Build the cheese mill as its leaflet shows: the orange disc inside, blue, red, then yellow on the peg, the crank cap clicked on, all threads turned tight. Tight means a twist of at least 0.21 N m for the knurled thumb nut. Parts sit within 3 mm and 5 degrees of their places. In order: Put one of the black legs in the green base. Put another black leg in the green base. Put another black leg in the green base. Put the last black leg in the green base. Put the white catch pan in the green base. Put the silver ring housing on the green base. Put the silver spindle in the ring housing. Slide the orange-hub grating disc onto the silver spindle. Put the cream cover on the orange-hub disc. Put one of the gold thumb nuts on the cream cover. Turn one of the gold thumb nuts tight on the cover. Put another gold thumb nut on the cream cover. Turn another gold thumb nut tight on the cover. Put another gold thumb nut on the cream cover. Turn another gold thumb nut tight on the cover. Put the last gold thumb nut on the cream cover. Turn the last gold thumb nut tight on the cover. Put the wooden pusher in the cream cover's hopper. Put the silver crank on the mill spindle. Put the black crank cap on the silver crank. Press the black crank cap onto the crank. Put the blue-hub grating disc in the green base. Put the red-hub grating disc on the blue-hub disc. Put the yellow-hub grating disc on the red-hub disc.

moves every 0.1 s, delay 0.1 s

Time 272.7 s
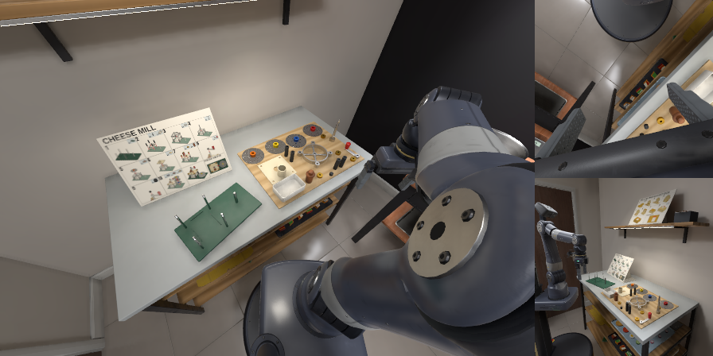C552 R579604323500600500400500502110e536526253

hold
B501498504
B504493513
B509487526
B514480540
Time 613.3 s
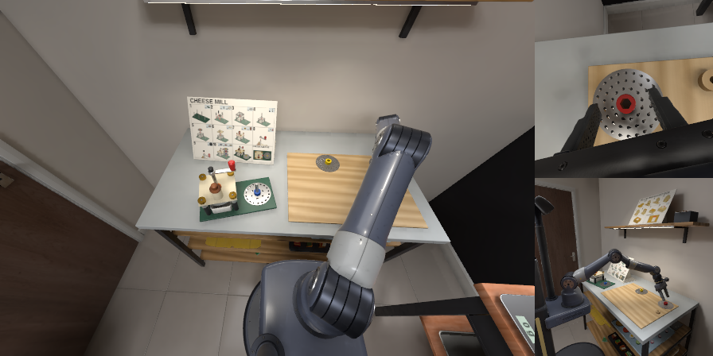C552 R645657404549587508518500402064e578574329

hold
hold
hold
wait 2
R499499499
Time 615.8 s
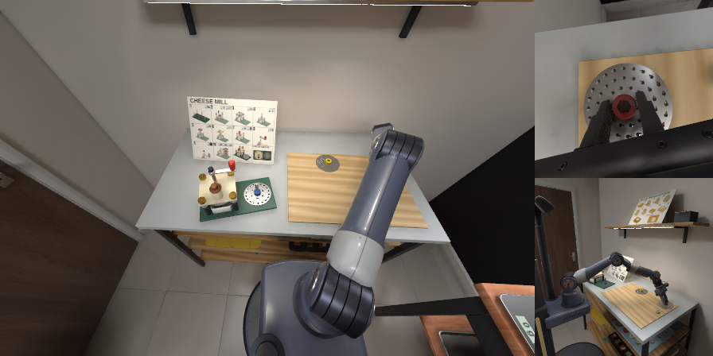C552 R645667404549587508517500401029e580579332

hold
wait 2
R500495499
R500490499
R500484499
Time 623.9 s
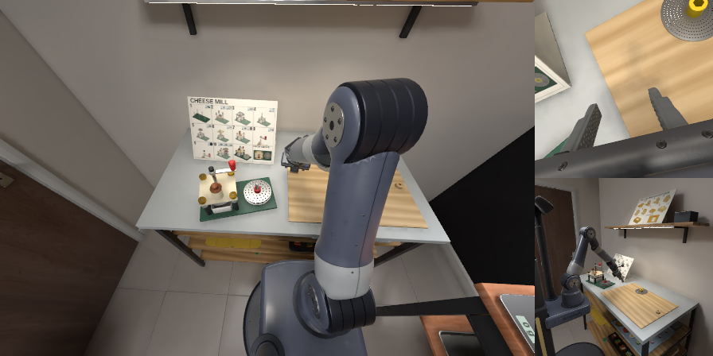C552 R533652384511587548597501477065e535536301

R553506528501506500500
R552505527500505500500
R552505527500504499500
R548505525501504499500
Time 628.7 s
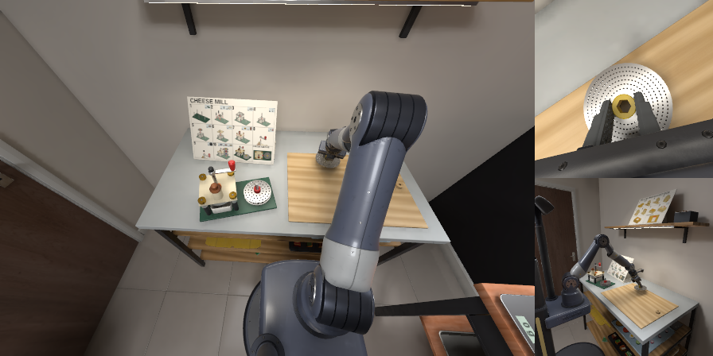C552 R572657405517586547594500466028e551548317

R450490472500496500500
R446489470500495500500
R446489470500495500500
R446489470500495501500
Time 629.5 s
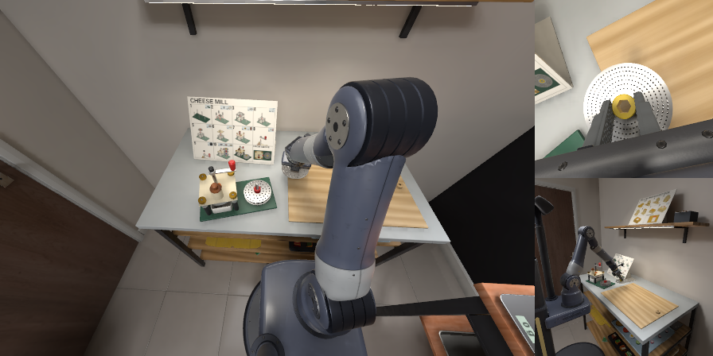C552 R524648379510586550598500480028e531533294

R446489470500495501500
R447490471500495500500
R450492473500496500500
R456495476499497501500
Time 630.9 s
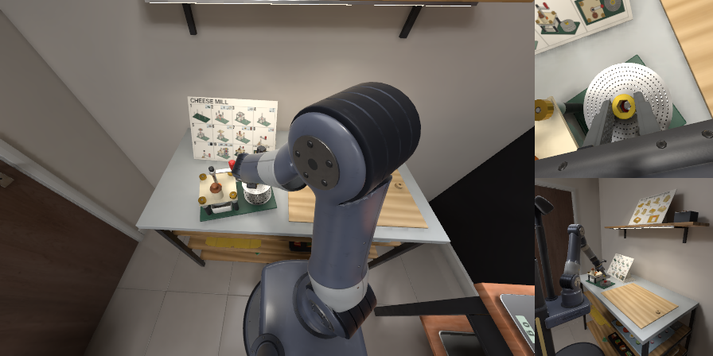C552 R489645360505586550599501489028e521532285

hold
hold
R501504499500499500500
R501509499
R501509500
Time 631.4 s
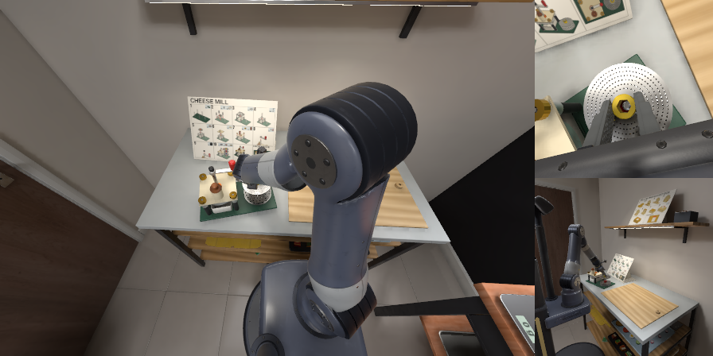C552 R489646360505587550599500490028e521532285

R501509500
R501513500
R501517500
R501515499
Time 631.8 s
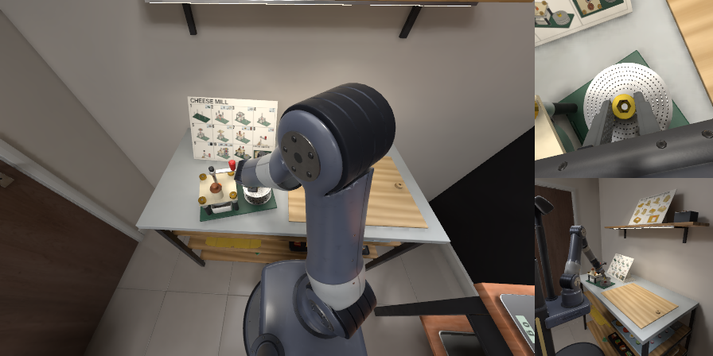C552 R489653360505587550599500490028e517534290

R501510499
R501505499
hold
hold
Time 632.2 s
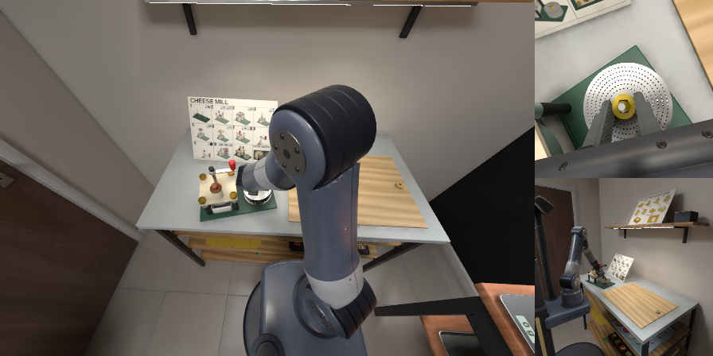C552 R489656360505587550599500490028e516536292

hold
R501500500500500500517
hold
hold
hold
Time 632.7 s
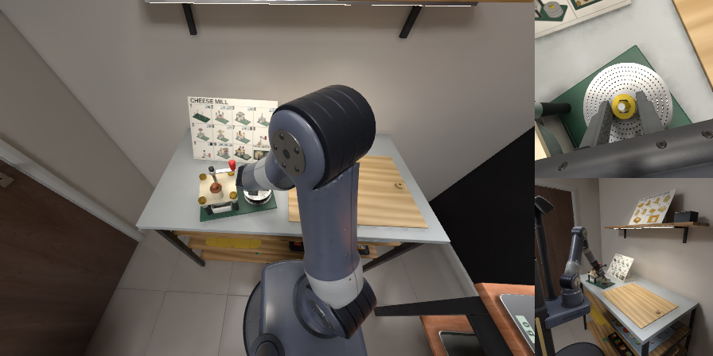C552 R489656360505587550599500490038e516536292

hold
hold
R501495499
R501486499
R501475499
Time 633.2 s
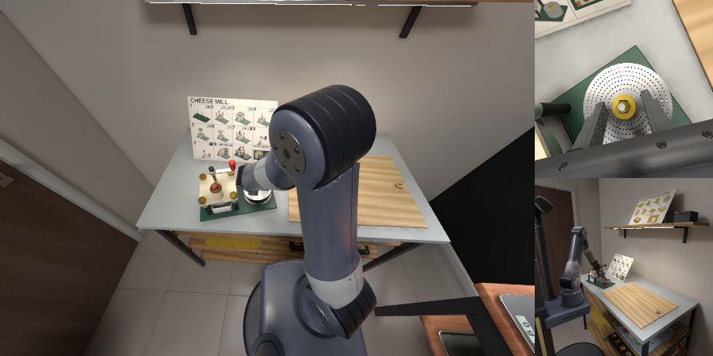C552 R489655360505587550599500490045e516535291

R501465499
R500455499
R499447499
R498444497
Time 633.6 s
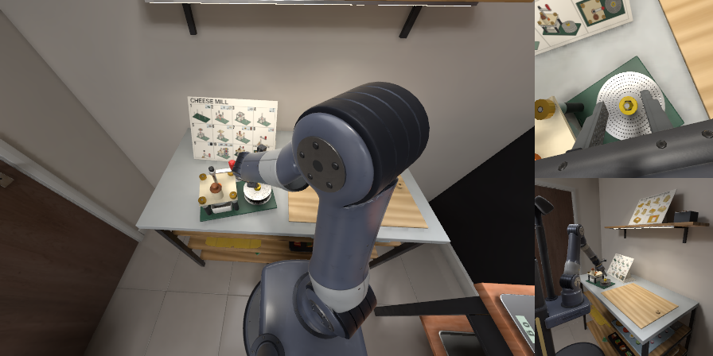C552 R489640360505586550599500490045e523530282

R496441496
R492442495500500500520
R489444493
R484450490500500500530
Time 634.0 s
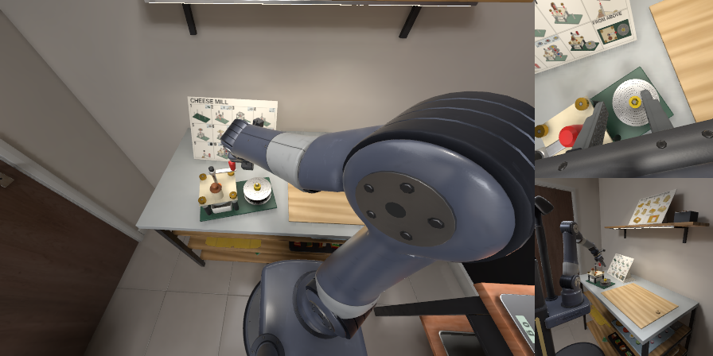C552 R487615358505586550600500490050e532527270

R478459487
R474470485
R470477482
R472483483
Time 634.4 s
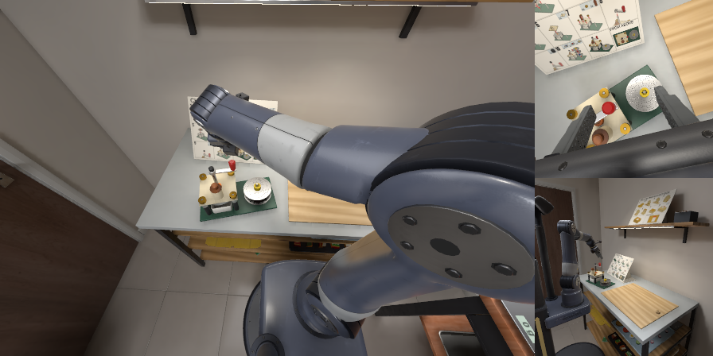C552 R477596352505586550600500490080e534527266

R480489488
R489494494
R496498497
R500499499
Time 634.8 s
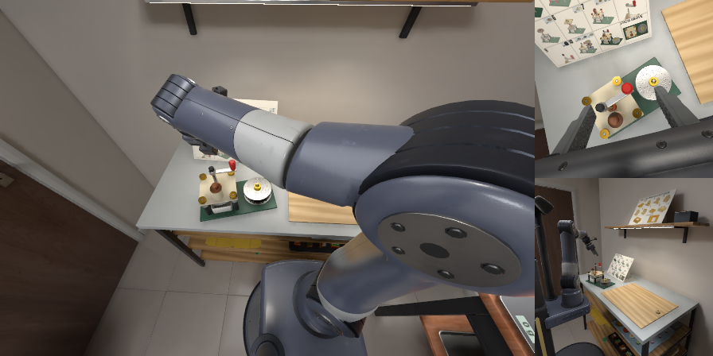C552 R468591347505586550600500490080e531527267

hold
hold
hold
hold
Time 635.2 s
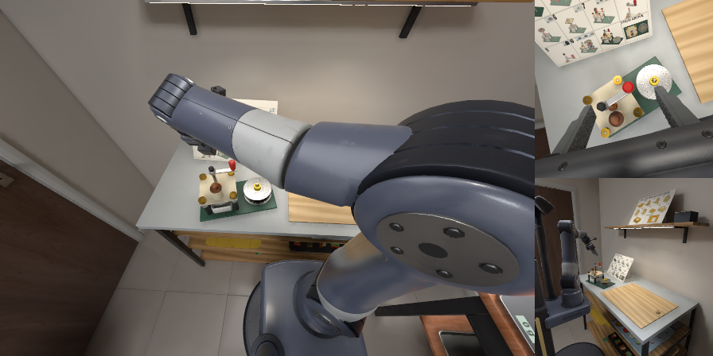C552 R467591346505586550600500490080e531527267

hold
hold
hold
hold
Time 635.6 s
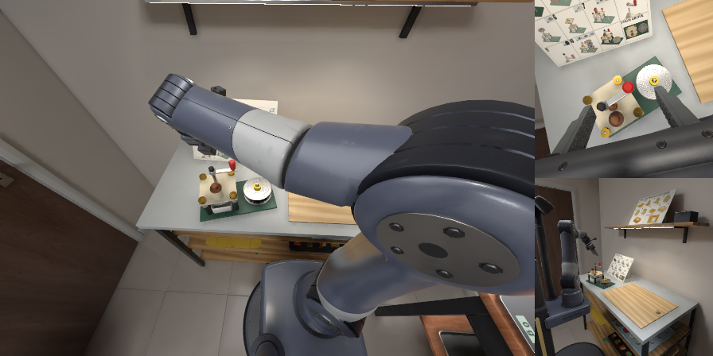C552 R467591346505586550600500490080e531527267

done
